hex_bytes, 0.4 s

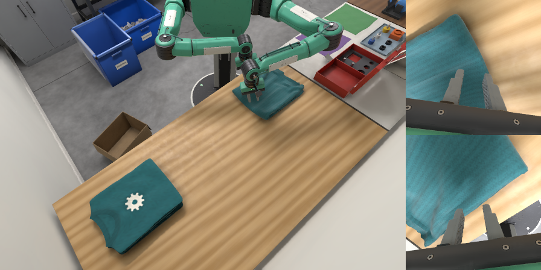R 183 983 967, 18 98 1, -98 18 -9, 30. L 194 980 791, 17 98 1, -98 17 -7, 31. Base. Camera 1900, -6 86 51, 100 7 0

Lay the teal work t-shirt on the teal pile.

8008057FC800800800BA1800800800800800800B8F7FF7FF6CA
